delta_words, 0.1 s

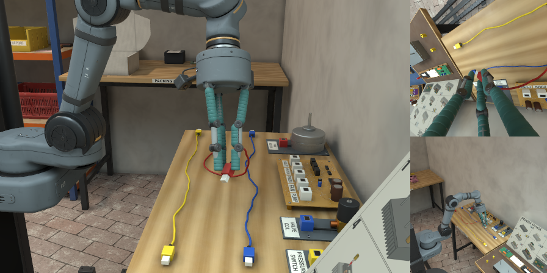R 38 282 647, 2 90 -43, -26 42 87, 21. Base. Camera 406, 0 34 94, 100 -1 0

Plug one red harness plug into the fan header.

R right 17 up 6 away 21 tipaway 5 cw 5 tipright 6 close 9 B500500500
